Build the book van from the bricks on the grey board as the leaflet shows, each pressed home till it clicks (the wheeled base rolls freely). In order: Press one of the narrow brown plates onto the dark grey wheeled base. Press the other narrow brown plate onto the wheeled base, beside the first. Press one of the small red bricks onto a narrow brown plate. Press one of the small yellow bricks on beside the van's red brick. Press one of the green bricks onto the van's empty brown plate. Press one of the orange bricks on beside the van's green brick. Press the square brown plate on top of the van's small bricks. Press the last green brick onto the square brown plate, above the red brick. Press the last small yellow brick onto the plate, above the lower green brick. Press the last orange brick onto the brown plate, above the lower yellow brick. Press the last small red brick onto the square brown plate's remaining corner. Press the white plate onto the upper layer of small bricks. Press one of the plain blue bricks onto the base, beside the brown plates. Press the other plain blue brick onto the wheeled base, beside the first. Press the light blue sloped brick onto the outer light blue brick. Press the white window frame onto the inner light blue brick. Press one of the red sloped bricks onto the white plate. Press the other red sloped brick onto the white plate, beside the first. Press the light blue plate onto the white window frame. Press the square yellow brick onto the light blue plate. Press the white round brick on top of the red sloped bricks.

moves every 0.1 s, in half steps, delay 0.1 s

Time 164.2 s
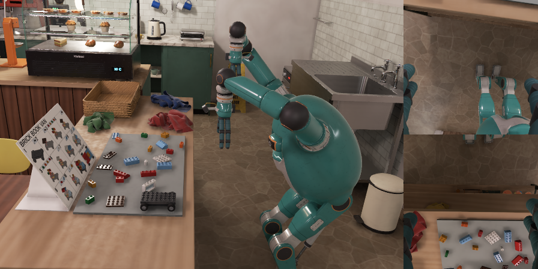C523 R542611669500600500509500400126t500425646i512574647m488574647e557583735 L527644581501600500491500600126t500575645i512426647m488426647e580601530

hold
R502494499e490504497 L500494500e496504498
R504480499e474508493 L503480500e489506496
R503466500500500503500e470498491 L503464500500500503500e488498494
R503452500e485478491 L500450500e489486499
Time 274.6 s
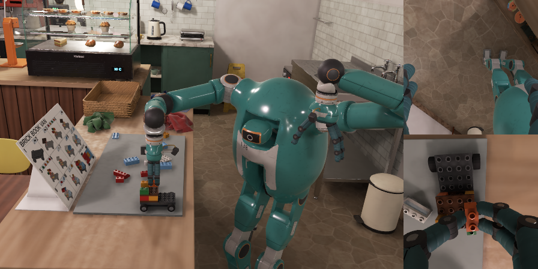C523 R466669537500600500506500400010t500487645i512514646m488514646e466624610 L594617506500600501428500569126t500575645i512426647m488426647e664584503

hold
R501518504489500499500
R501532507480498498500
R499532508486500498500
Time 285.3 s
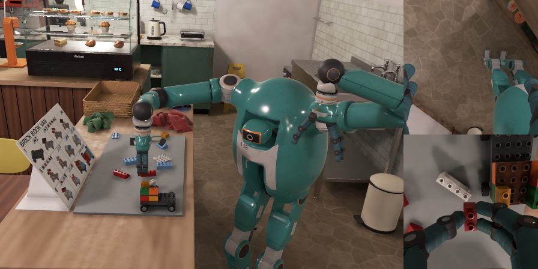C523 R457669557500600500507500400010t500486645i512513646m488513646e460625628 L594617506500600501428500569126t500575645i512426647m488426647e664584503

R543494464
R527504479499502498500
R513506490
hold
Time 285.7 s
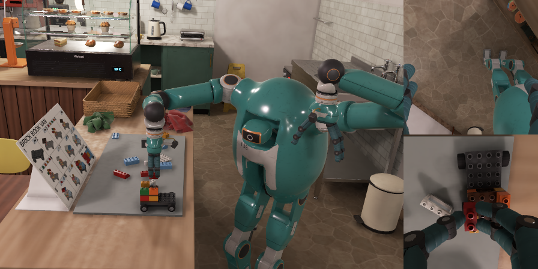C523 R465669550500600500506500400010t500486645i512513646m488513646e461625623 L594617506500600501428500569126t500575645i512426647m488426647e664584503

hold
hold
R498514501494496499500
R498528501490492500500
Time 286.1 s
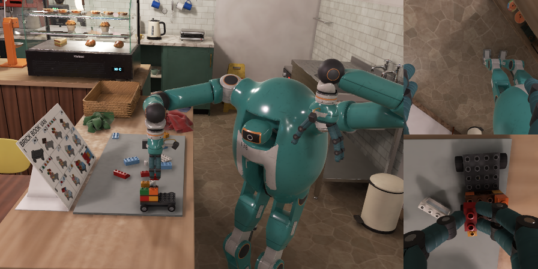C523 R465670549501600498507498400010t500486645i512513646m488513646e461626624 L594617505500600501428500569126t500575645i512426647m488426647e664584503

R498530501493494501500
R498522501
R500514500
R500510500
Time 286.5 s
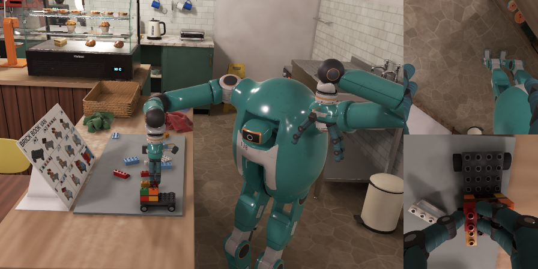C523 R465675550500600495510495401010t500486645i512513646m488513646e461629626 L594617506500600501428500569126t500575645i512426647m488426647e664584503

R500508500
R500508500
R500510500
R500512500
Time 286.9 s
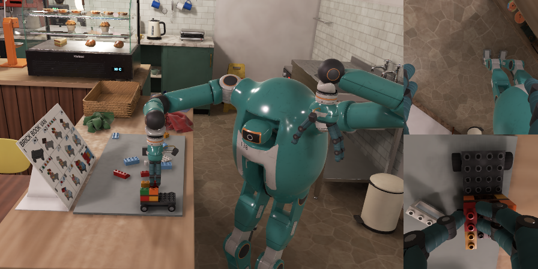C523 R465676550500600494510495401010t500486645i512513646m488512646e461630626 L594617506500600501428500569126t500575645i512426647m488426647e664584503

R500514500500500500500
R500512500
R500512500
hold
hold
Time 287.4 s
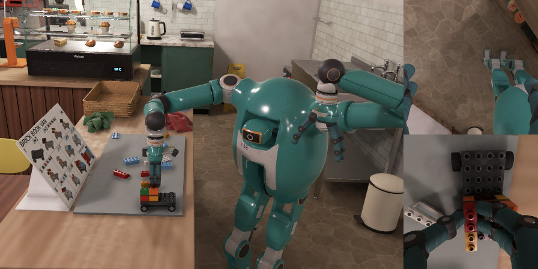C523 R465677549500600494510494401010t500486645i512513646m488512646e461630626 L594617506500600501428500569126t500575645i512426647m488426647e664584503

R500506500t500509497i500493498m500493498
R500500500t500501500i500499500m500500501
R500496500t500499500i500501500m500501500
R500492500t500498500i500502500m500502500
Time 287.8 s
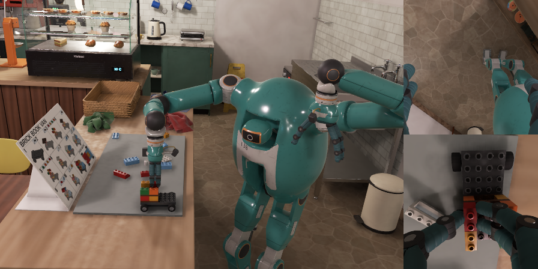C523 R465677549500600495510495401013t500484645i512514646m488514647e461630626 L594617505500600501428500569126t500575645i512426647m488426647e664584503

R500476500t500497499i500503499m500503499
R500460500t500492500i500508500m500509500
R500470500t500492500i500509500m500510500
R500488500
